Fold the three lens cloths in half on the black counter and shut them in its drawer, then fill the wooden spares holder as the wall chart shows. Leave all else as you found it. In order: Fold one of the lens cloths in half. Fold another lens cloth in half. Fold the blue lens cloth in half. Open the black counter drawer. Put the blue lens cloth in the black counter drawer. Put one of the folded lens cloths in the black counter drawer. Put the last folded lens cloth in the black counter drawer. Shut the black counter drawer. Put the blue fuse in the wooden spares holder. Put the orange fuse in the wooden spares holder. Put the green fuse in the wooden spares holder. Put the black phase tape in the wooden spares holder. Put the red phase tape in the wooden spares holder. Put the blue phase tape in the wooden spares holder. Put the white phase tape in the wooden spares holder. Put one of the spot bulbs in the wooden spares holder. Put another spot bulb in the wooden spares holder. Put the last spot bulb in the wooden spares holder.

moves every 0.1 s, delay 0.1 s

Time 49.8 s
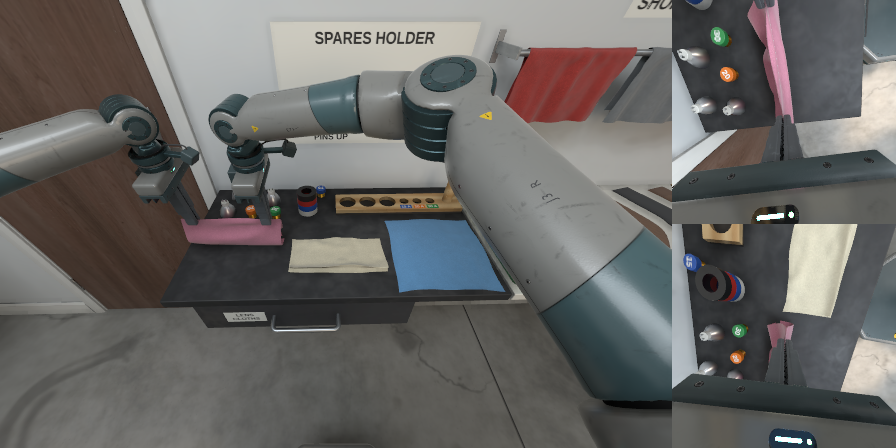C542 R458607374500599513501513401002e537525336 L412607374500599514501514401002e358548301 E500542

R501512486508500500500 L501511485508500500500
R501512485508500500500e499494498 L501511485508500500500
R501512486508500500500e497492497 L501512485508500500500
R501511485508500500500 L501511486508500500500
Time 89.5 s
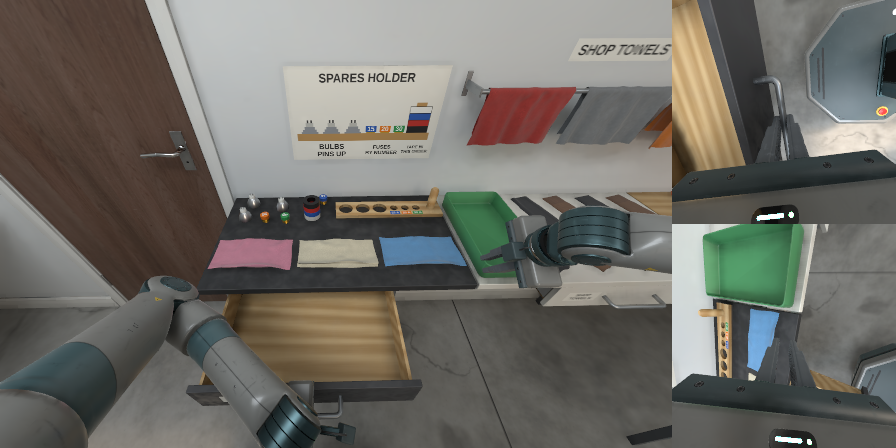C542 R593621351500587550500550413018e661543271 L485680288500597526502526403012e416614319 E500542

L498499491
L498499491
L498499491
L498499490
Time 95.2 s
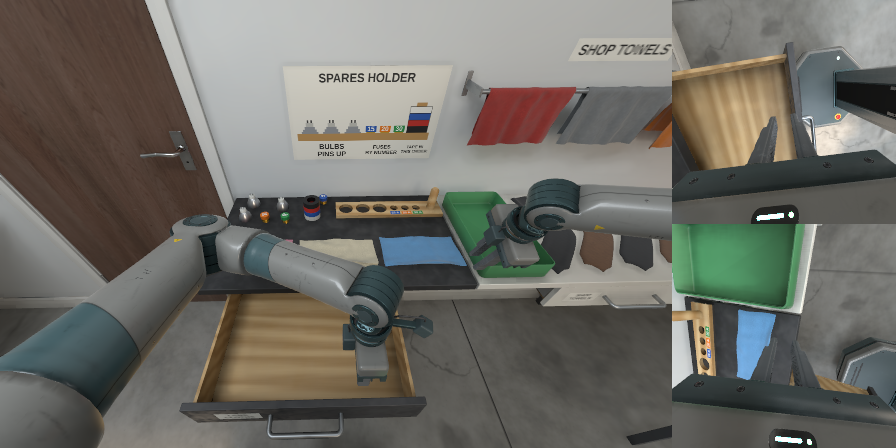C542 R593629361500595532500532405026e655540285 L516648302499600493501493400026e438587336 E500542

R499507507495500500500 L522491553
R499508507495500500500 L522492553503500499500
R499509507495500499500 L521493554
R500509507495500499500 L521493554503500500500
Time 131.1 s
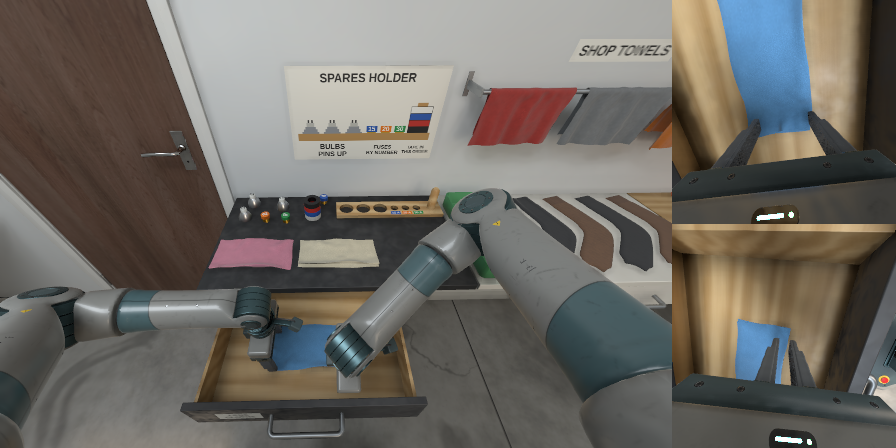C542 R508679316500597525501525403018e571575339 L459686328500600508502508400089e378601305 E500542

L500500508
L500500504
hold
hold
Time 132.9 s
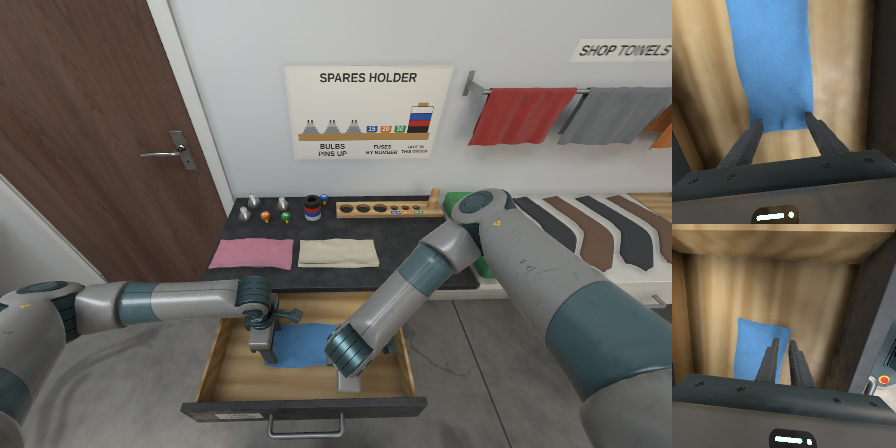C542 R508679316501597525501525403018e571575339 L459684330500600505501505400078e378599307 E500542

L500499497497500500495
hold
L500499499500500500495
hold
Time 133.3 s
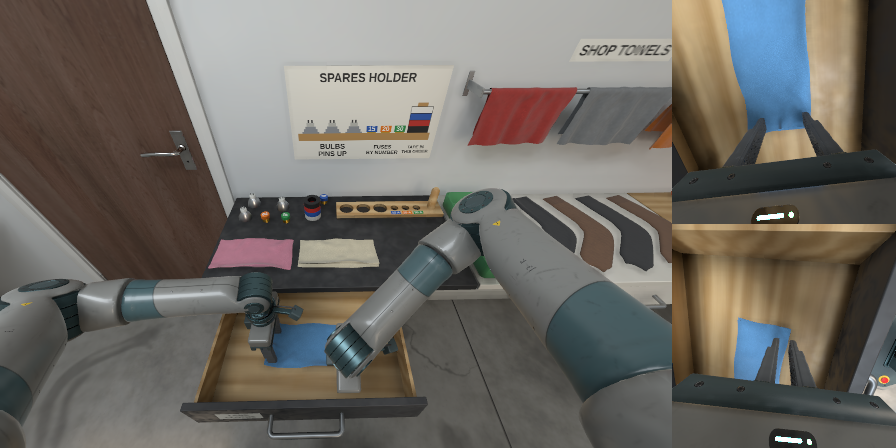C542 R508679316501597525501525403018e571575339 L458684329500600500501500400068e378599307 E500542

L501499499
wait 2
L500501499
L500502499
L500504499
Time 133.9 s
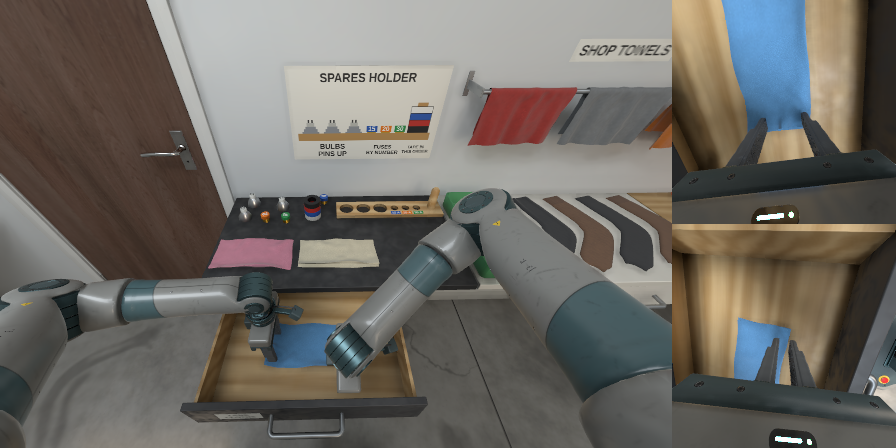C542 R508679316501597525501525403018e571575339 L458684329500600500501500400063e379599307 E500542

L501504499
L501504499
hold
hold
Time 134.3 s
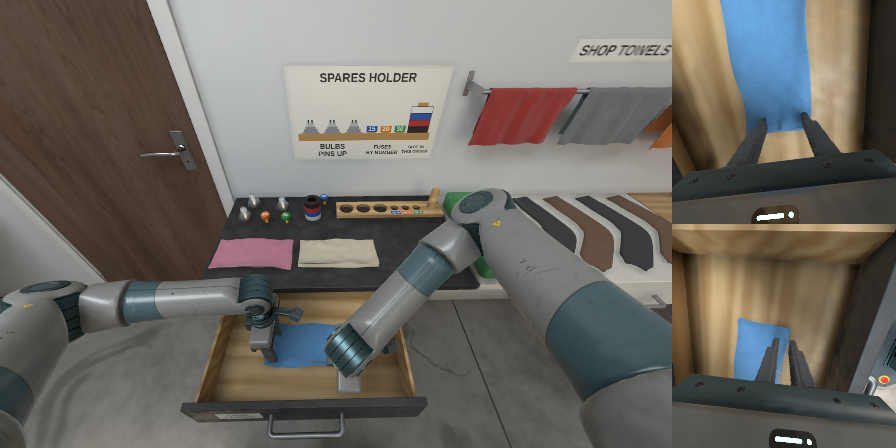C542 R508679316501597525501525403018e571575339 L458686329500600500501500400063e379600307 E500542

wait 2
L501500500
hold
L501501499
L500501499500500500497
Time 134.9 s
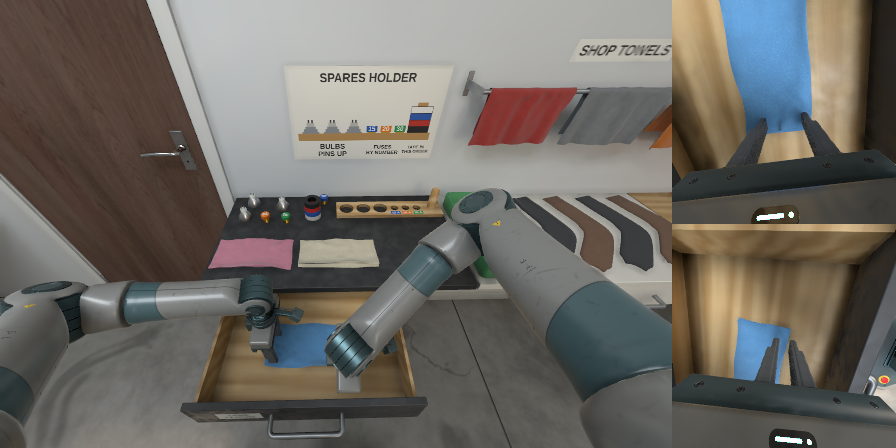C542 R508679316501597525501525403018e571575339 L458686329500600500501500400063e379600307 E500542

hold
hold
L500500499500500500496
L500500499500500500508
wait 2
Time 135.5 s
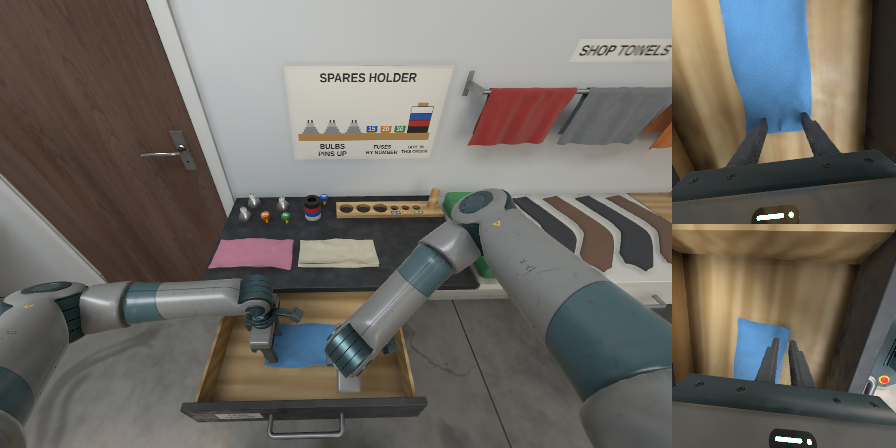C542 R508679316500597525501525403018e571575339 L458687329500600500501500400061e379600307 E500542

hold
hold
L501500500500500500518
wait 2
L500501500
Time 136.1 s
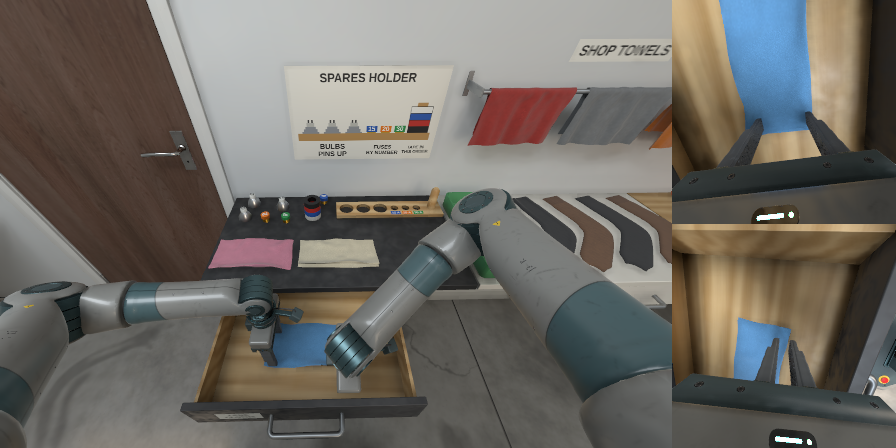C542 R508679316501597525501525403018e571575339 L458687330500600500501500400079e379600307 E500542

hold
L500500500
L500500501
hold
L500500501
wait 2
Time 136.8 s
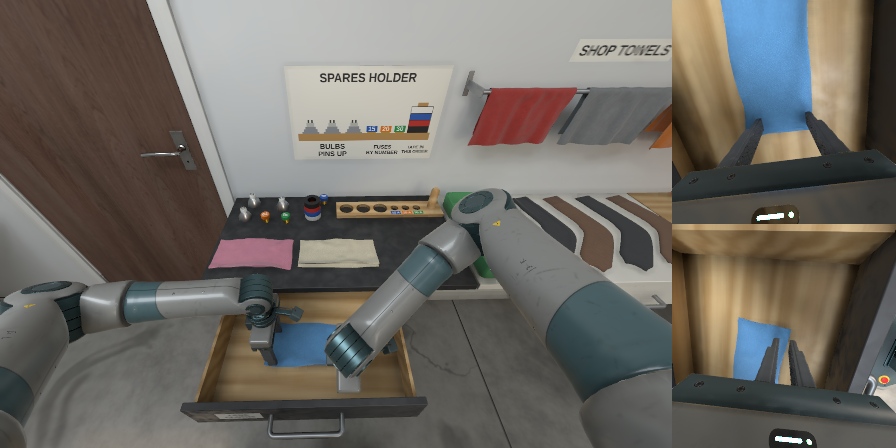C542 R508679316500597525501525403018e571575339 L458687330500600500501500400079e379600307 E500542

hold
R501496500 L501495500
R501492501 L501490500
R501489501 L501485499
R500489501 L500484499
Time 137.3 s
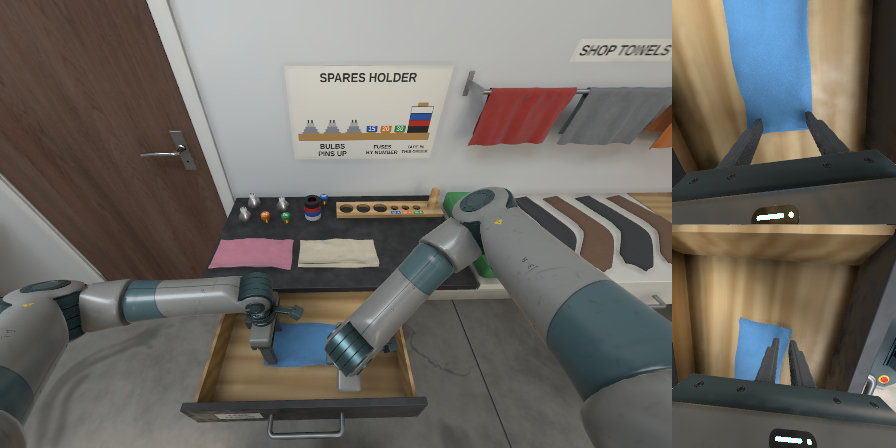C542 R508678316500597525501525403018e571574339 L458685330500600500501500400079e379600307 E500542

R500492500 L500488499
R500495500
hold
hold
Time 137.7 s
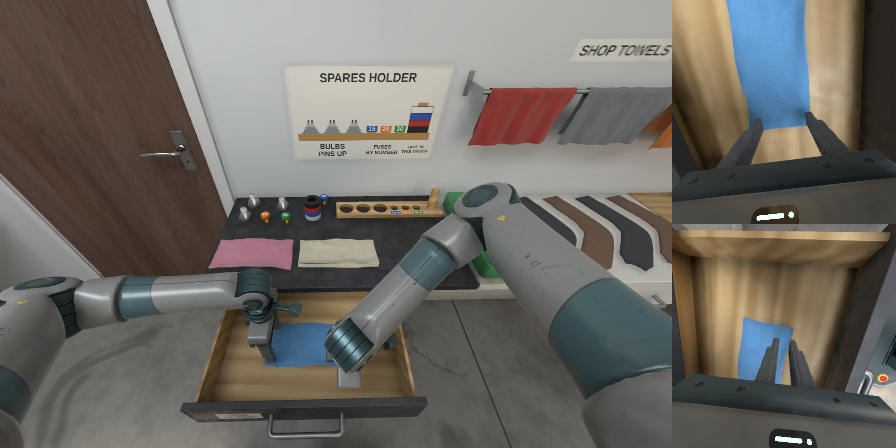C542 R508675317501597525501525403018e572572339 L458681330500600500501500400079e378598308 E500542

hold
R500497500500500500508 L500495499500500501495
R498494502499500500500 L499491500
R496488505 L497483501500500500495
R494482507498500500500 L495476502
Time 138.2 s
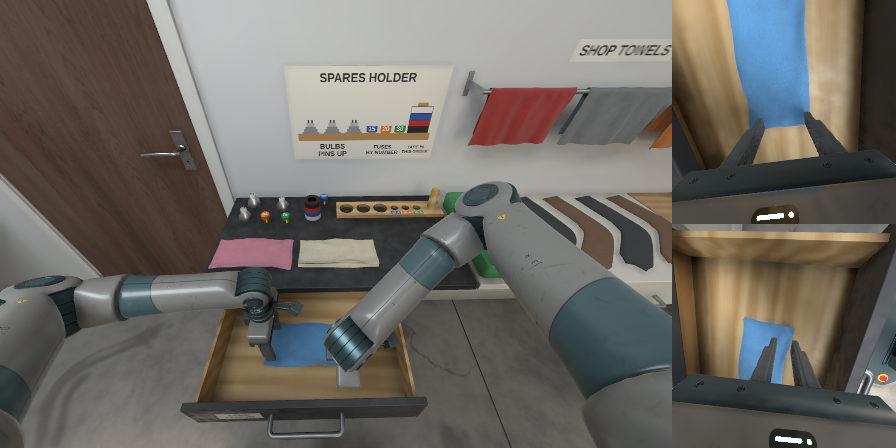C542 R508675317501597525501525403026e572572340 L458680330500600500501500400074e378597308 E500542

R490475511497500500500 L492467504500500500495
R487470515495500501500e500467504 L489461506
R484468519494500501500 L486458509500500500495
R481468521494500501500 L484458511
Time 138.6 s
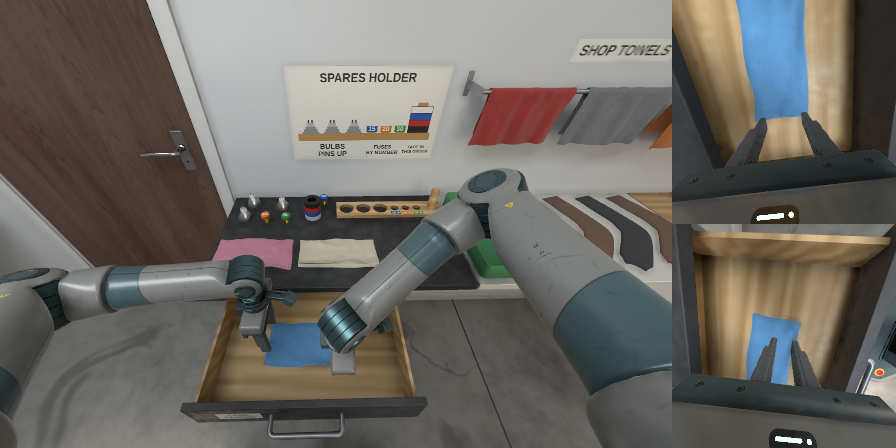C542 R505668321501598522501522402026e572564341 L455671332500600500501500400064e375592309 E500542

R479470523494500500500 L482462512500500500495
R478473524495499500500 L480467514
R476476526496500500500 L478473516500500501495
R475478527497500501500 L476476518501500501500
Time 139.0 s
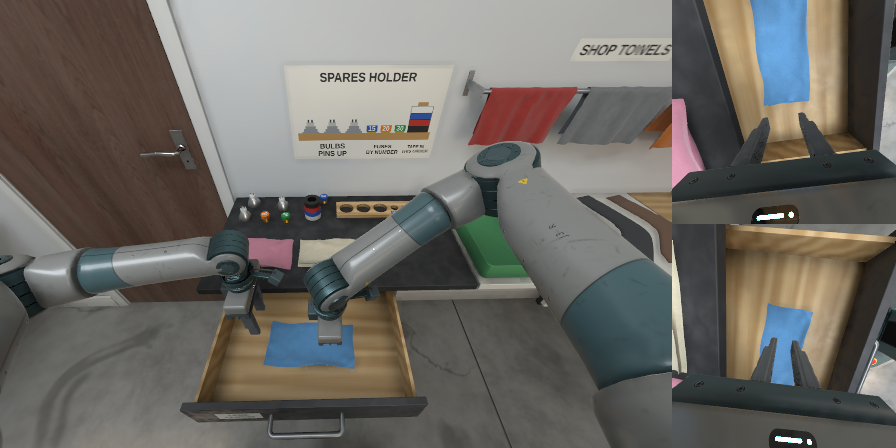C542 R498657329500599515501515401026e570553342 L449657336500600501501501400054e370583308 E500542

R472479529497501501500 L474478521502500501495
R470480531497500501500 L472480523502501500500
R469481532497500500500 L470481527502501500495
R469483534498501500500 L469483528e488483492
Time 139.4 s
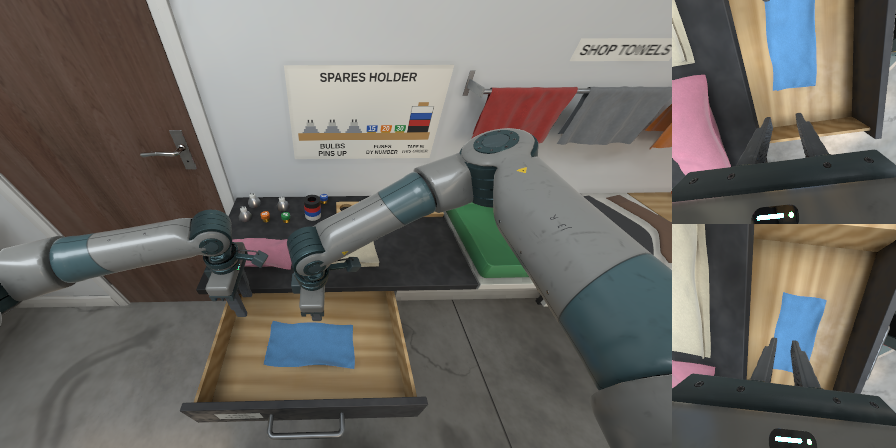C542 R488650338500599510501510401026e565549342 L440650343500600502501502400044e365577305 E500542

R468486534498501500500 L469486530502500500495e491485494
R469488535498501500500 L470488530
R470492535498500501500 L471492530502500501495
R471495535498500501500 L472494531
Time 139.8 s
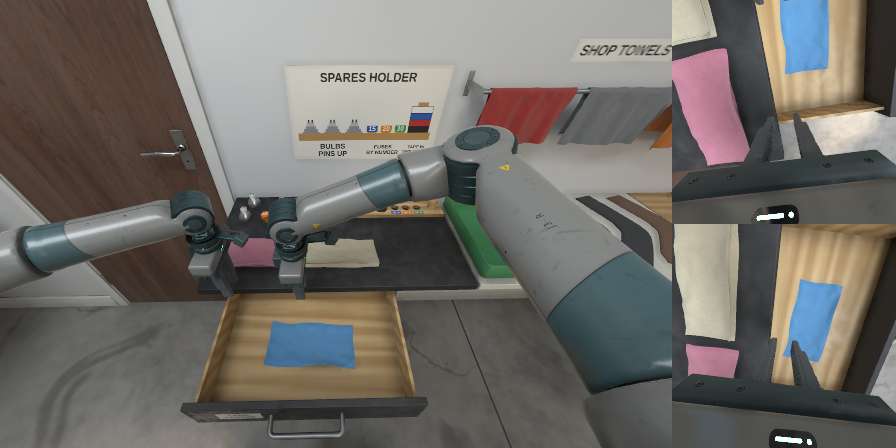C542 R478646351501600507500507400026e557548342 L430645353500600503500503400034e361572302 E500542

R473500536 L474499532502500501497
R474503537 L476503533
R476507536 L477507533501500500500
R478509534 L479509531
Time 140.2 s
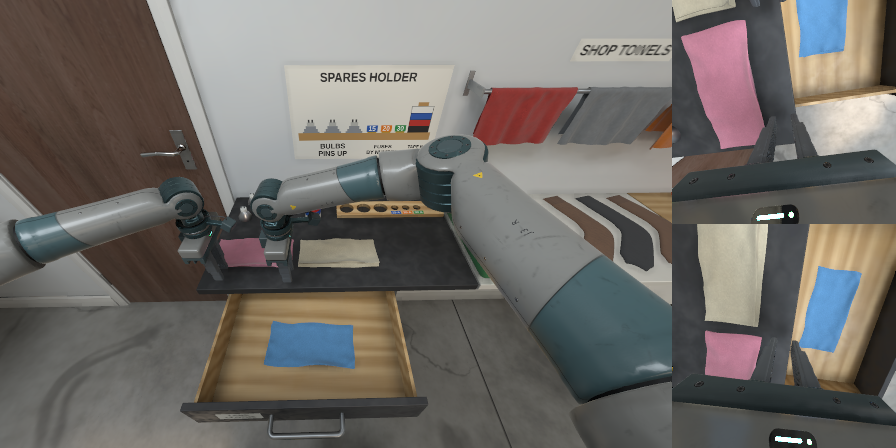C542 R468645363500600504500504400026e547552341 L421645364500600505500505400026e360571302 E500542

R482511530 L482510528
R486510525 L486510523
R491508518 L490507517
R494505511 L494504511
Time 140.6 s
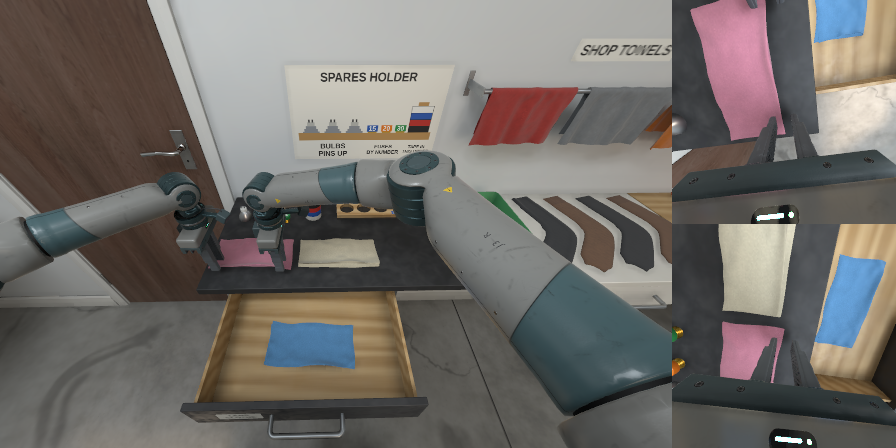C542 R461649374500600504500504400026e537557338 L414648374500600504500504400026e363572304 E500542

hold
hold
hold
hold
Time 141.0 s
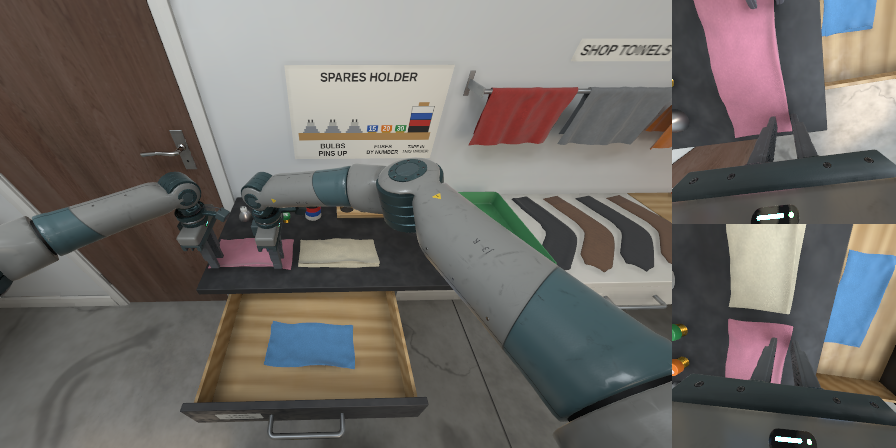C542 R459650377500600505500505400026e533559337 L412650377500600505500505400026e364572305 E500542

R501500500 L500501499
R501501499 L501502499
R501503499 L501503499
R501504498 L501504498
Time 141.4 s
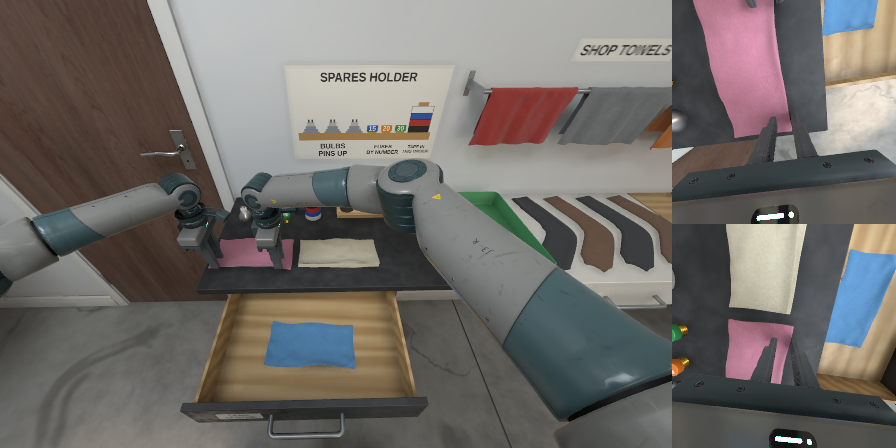C542 R459651377500600505500505400026e533559337 L412650378500600505500505400026e364573305 E500542

R501505498 L500505498
R501505498 L500505498
R501505499 L500505498
R501504499 L501505498501501500500
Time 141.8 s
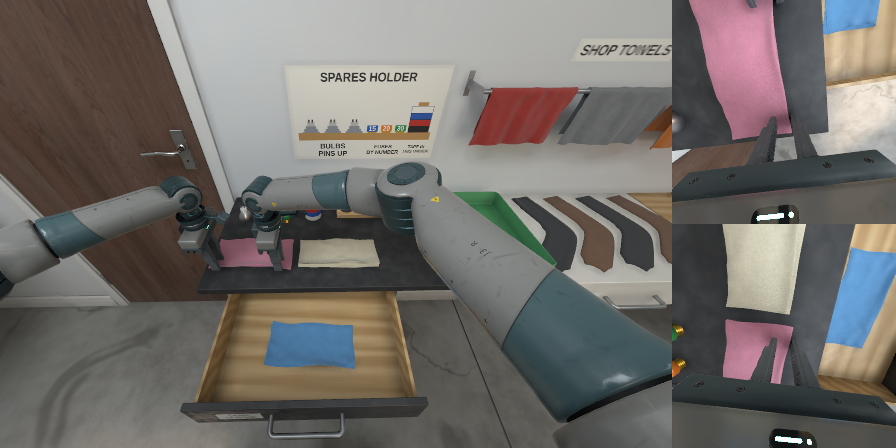C542 R459653377500600505500505400026e533561337 L412652377500600505500505400026e364574305 E500542

R501504499 L501505498
hold
L501501499
hold
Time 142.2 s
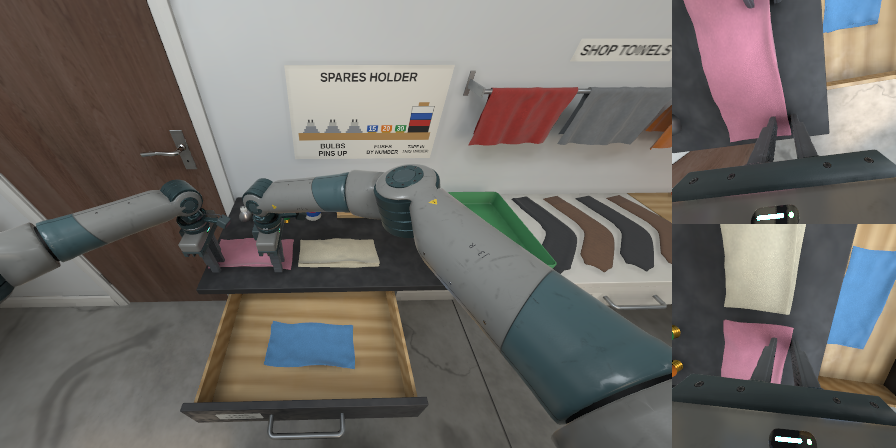C542 R459654377500600505500505400026e533562337 L412654377500600506499506400026e364574304 E500542

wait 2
R501500499 L500499499
R501501499 L500500499
hold
R501501498 L501500499
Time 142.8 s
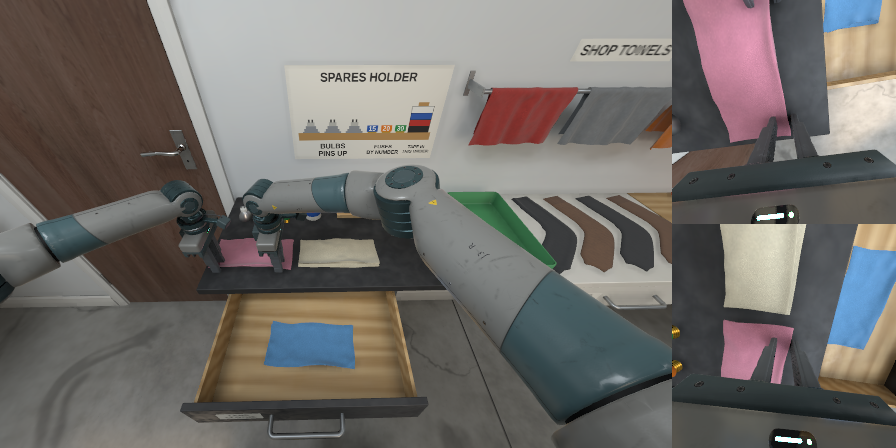C542 R459655377500600505500505400026e533562337 L412655377500600506499506400026e363575304 E500542

R501502499
L501500499
R501502499
hold
L501501500
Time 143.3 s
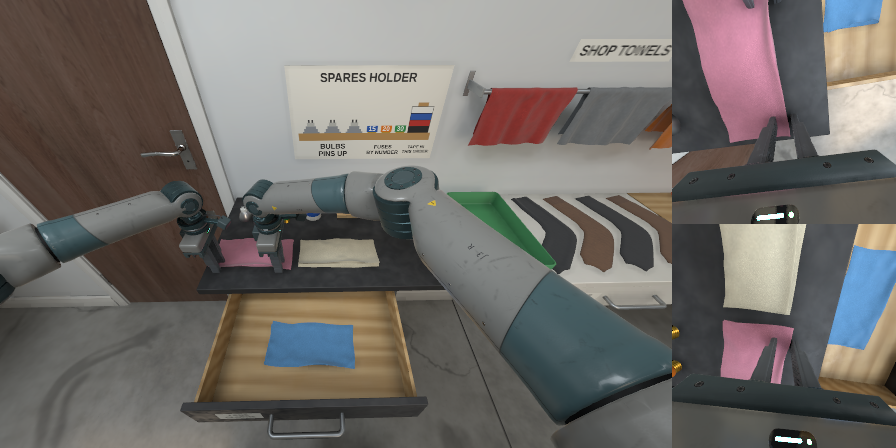C542 R459655377500600505500505400026e532563337 L412655377500600506499506400026e363575304 E500542

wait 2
R501502499500500500496 L501500500500500500496
hold
R501501499 L501500499500500500496
R501501498500500500496
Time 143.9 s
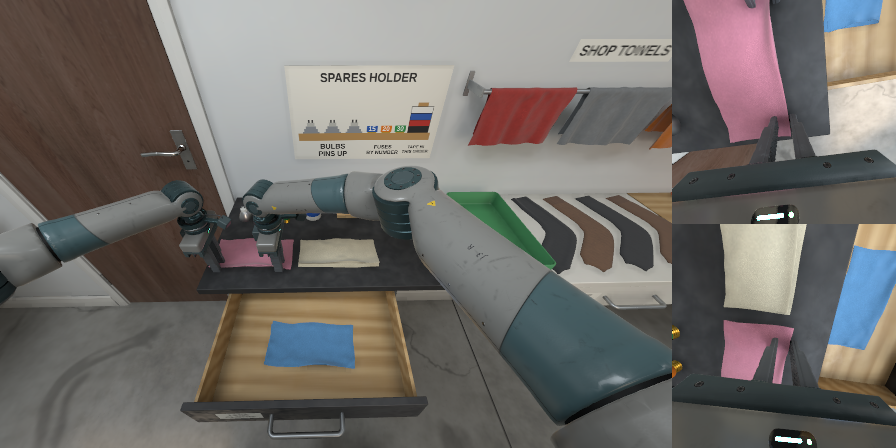C542 R459655378500600505500505400022e532563337 L412655378500600506499506400022e364575305 E500542

L501500498500500500496
R501501497500500500496
L501501498499500500496
R501501497500500500496
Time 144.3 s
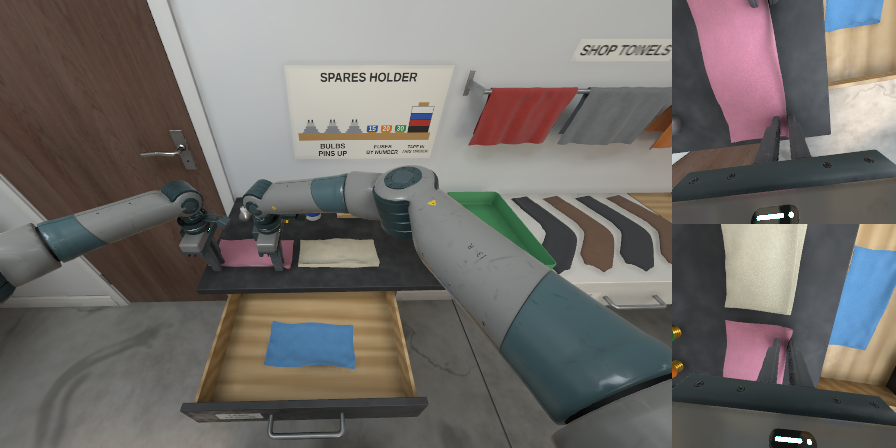C542 R459655378500600506500506400015e532562337 L412655377500600506499506400015e364575304 E500542

L501501498499500500497
R501501497499500500497
L500500497500500500497
R501502497499500500497
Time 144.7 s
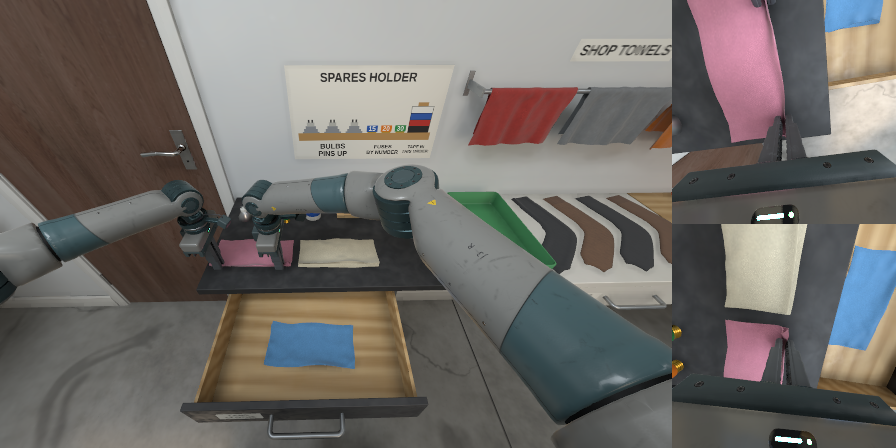C542 R459655377500600506500506400008e532562337 L412655378500600506499506400008e364575305 E500542

L500501499
R501502498
R501501498 L501501499500500500497
R501501498500500500497
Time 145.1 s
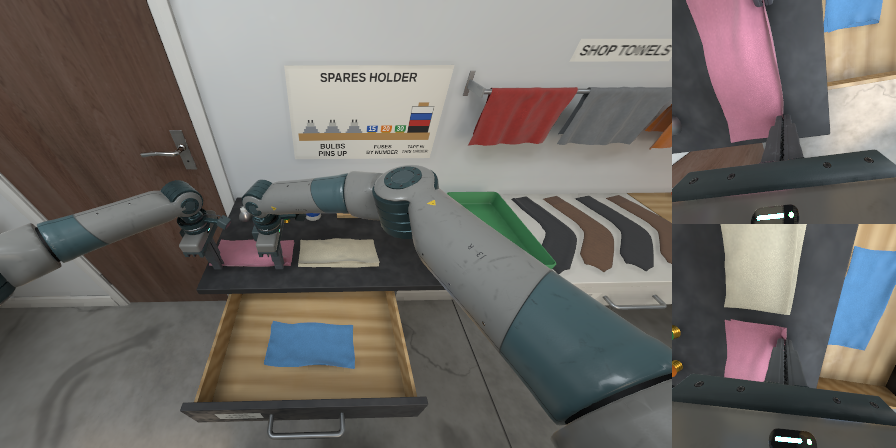C542 R459655377500600506500506400003e532562337 L412655377500600506499506400003e364575304 E500542

hold
L500501499499500500506
R501502498499501500506
hold
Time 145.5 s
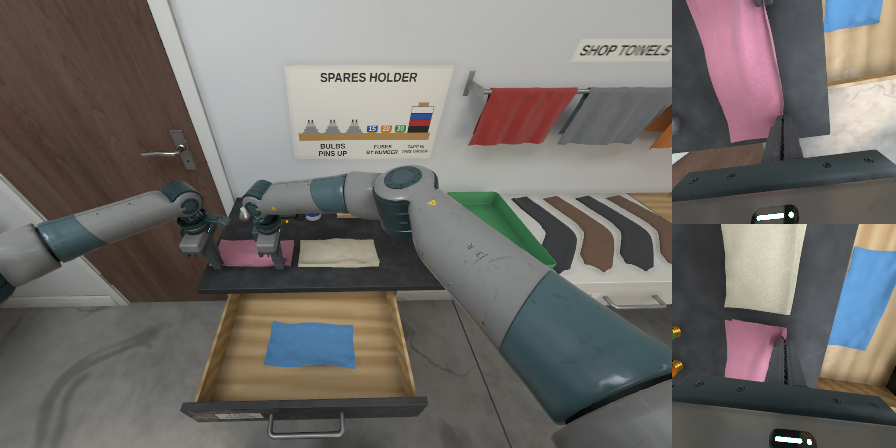C542 R459655377500600506500506400002e532562337 L412655377500600506499506400002e364575304 E500542

hold
R501502498500500500500
hold
hold
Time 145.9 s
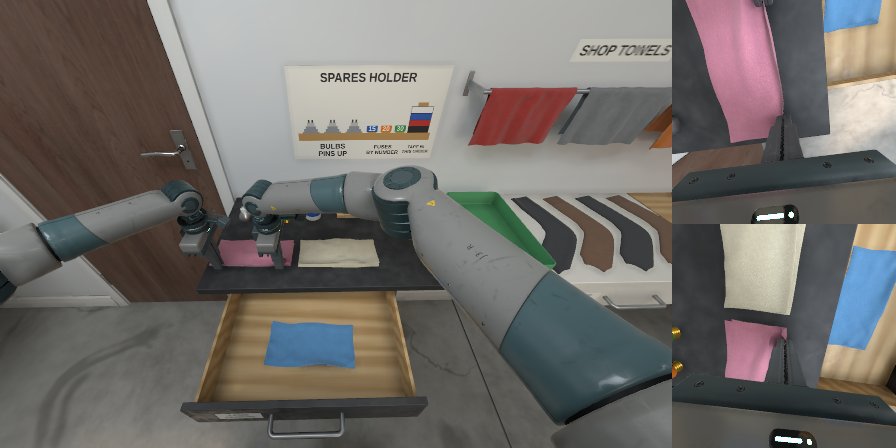C542 R459655378501600506500506400002e532562337 L412655378500600505499505400002e364575305 E500542

hold
R501500498 L501499499
R501498499 L501497499
R501495500 L501494500
R501490501 L501489501
R501485502 L501484502
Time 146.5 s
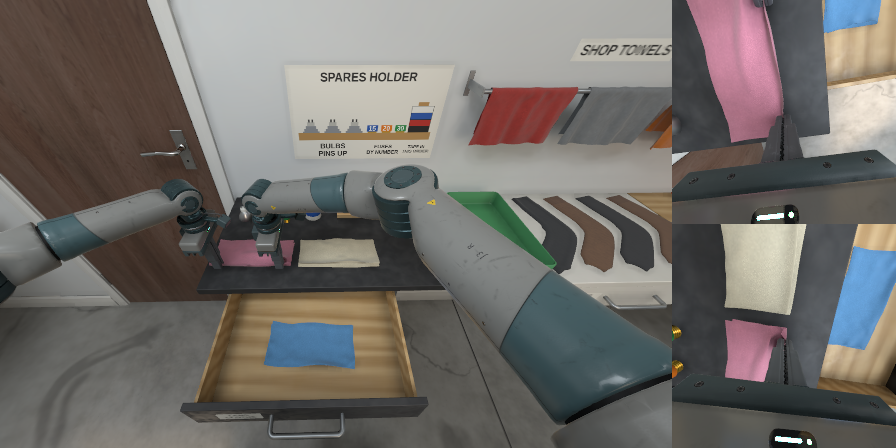C542 R459654377501600506500506400002e532562337 L412654377500600505499505400002e364575304 E500542

R501480502 L501480503500499501500
R501476503499500501500 L501477503
R501473503 L502473504
R501469504 L502469503
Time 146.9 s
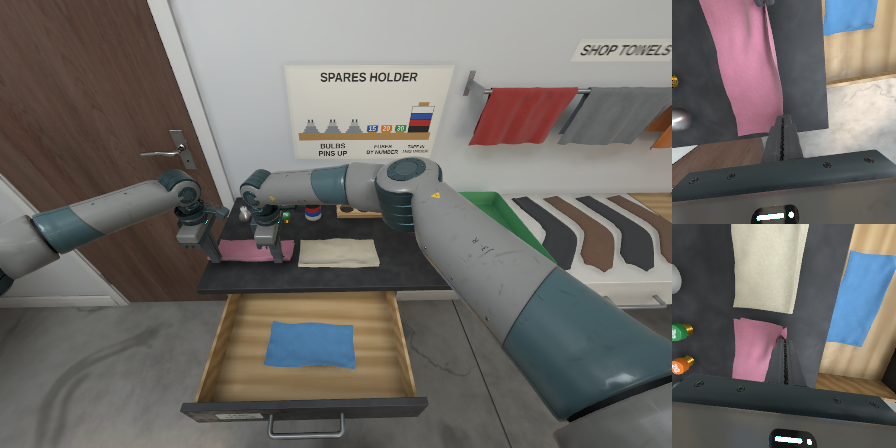C542 R459648379500600505500505400002e533559337 L412647379499600505500505400002e364572305 E500542

R502466503 L502466503
R502463502 L502462502
R503460502 L503461501
R504460501 L504460501
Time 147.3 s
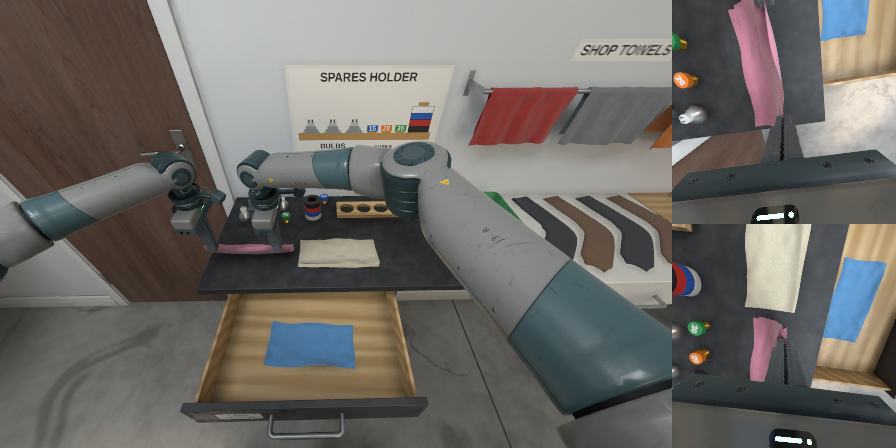C542 R459636380500600505500505400002e534552338 L413636380499600505500505400002e364568306 E500542

R505463501 L506463501e503483506
R506472500 L508471500
R508482498 L509482498
R512491495499499500500 L512490495499500500500
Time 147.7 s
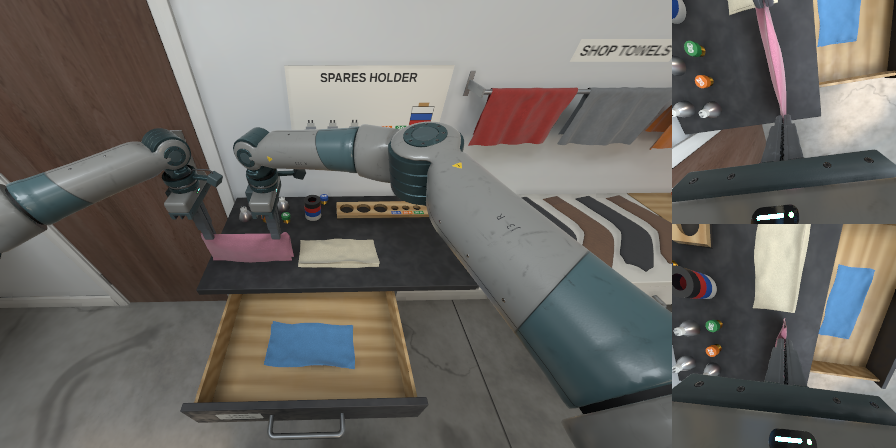C542 R460625381500600505500505400002e536545338 L414625380499600505500505400002e364563308 E500542

R515495493 L516495492499499500500
R520496488 L521496488
R524497485499500500500 L525497485
R529497481 L528498481499500500500
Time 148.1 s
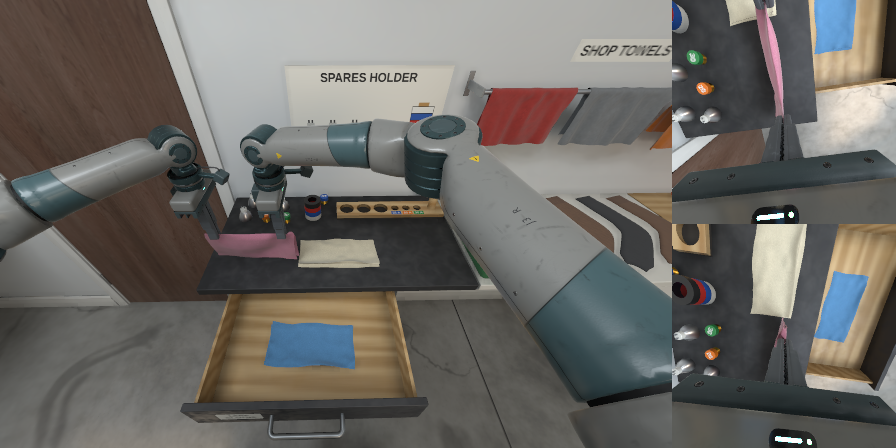C542 R466624378500600505501505400002e541543339 L420623378499600505501505400002e366562309 E500542

R532498479498500500500 L531498479
R534498477498499500500 L533499476
R535499476 L535498475498499500500
R536499475 L535499474
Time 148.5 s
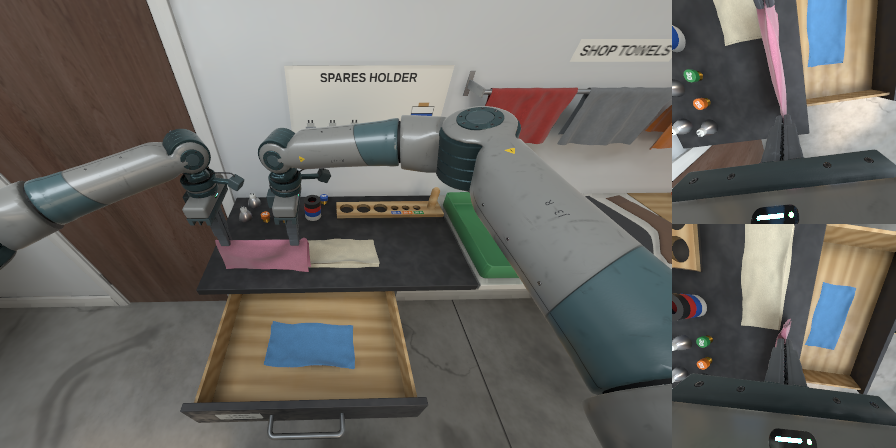C542 R476623371499600503501503400002e554541341 L430623371499600504501504400002e367563311 E500542

R536499475 L535499475
R535499475498500499500 L534499475
R533499476 L533499476e511501510
R531500478 L530500477498500500500
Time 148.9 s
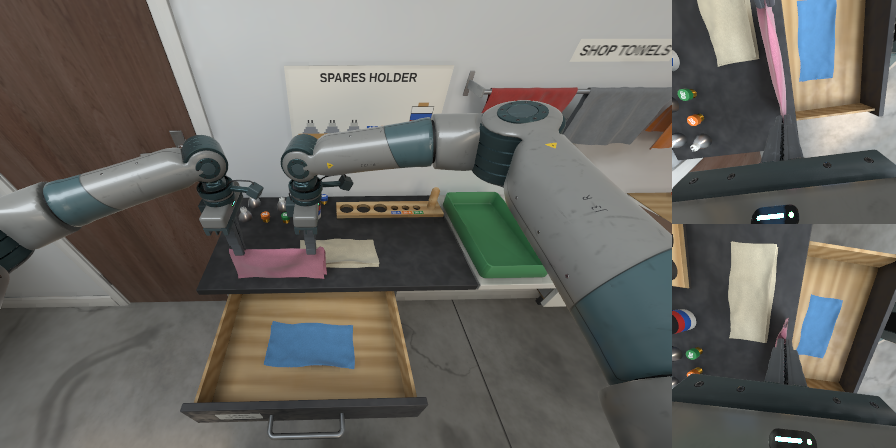C542 R487623363500600503501503400002e567539341 L441623363499600503502503400002e371564314 E500542

R529501479498500500500 L528501479
R527505480e527498496 L527505480
R526508481e525500496 L526508481
R524511482e521505497 L525512481499500499500
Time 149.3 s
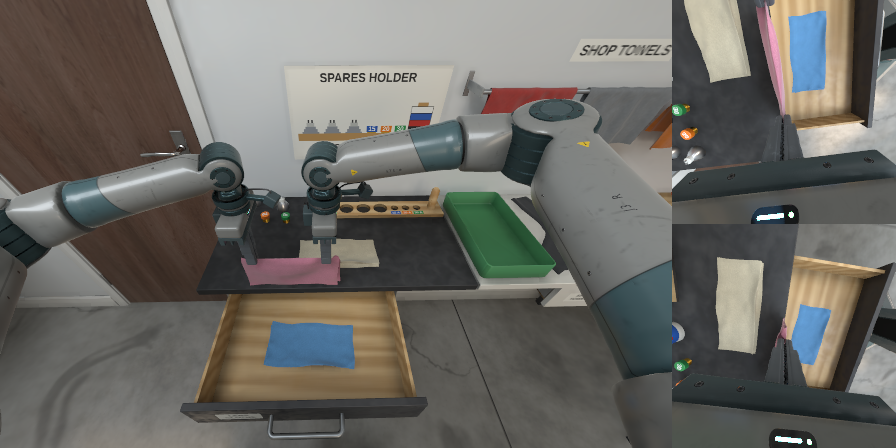C542 R497624357500600501501501400002e577538340 L450624356499600501502501400002e375564318 E500542

R523513483499500500500e521508497 L523513482
R520514484 L520514484
R518513486499500500500 L518513487499500500500
R514510488 L514511489
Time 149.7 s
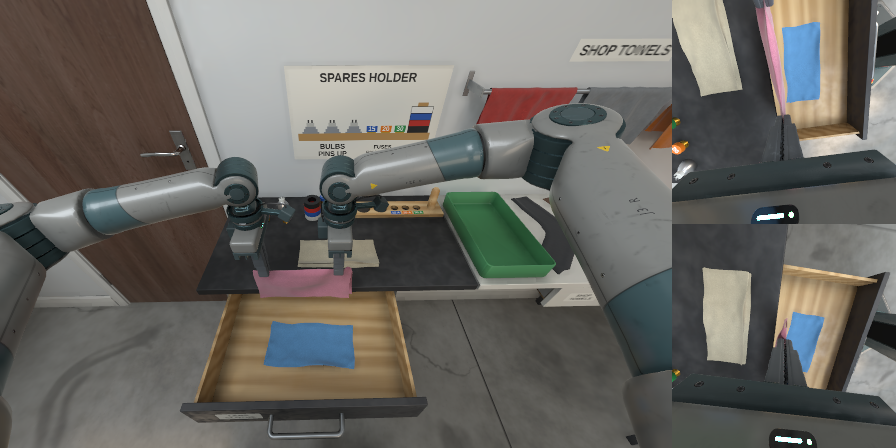C542 R504629351500600500501500400002e585539339 L458629350500600501502501400002e379568320 E500542

R511508491 L511508491
R508506493 L508505493
R505504495 L505503495
L503501497
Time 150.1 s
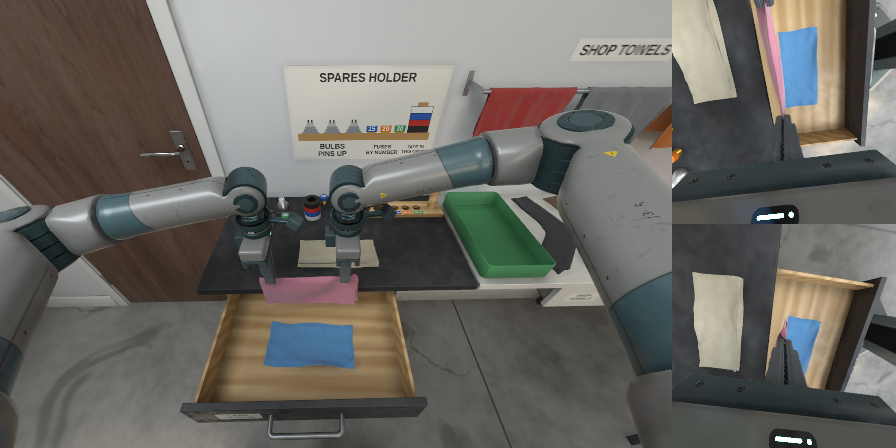C542 R507632348499600500502500400002e589541338 L461632348499600500502500400002e381571321 E500542

hold
R501499499
hold
hold
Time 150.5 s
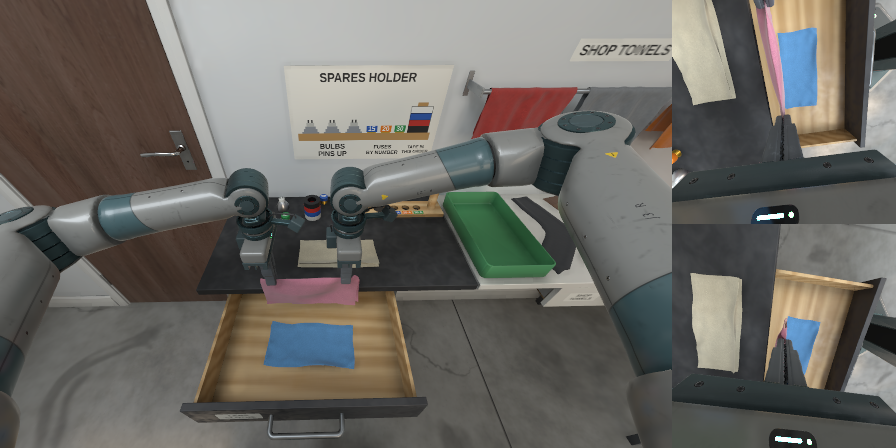C542 R508632348500600500502500400002e589541338 L462632347500600500502500400002e382571322 E500542

hold
R501500499 L501500499
R501502499 L501502499
R501505499 L500505499
